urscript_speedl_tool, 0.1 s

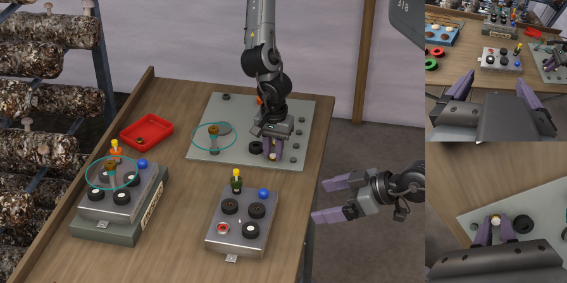R 113 1085 1339, 0 100 0, -92 0 40, 21. L 195 949 1005, -81 50 30, 35 0 94, 94. Base. Camera 1111, -3 61 79, 100 5 0

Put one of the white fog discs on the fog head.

speedl(in_tool([0.000, 0.000, -0.049, 0.00, 0.00, 0.00]), a=5) # right
rq_move(255) # right
speedl(in_tool([0.000, 0.000, 0.000, 0.00, 0.00, 0.00]), a=5) # left
rq_move(0) # left
set_base([0.000, 0.000, 0.00])
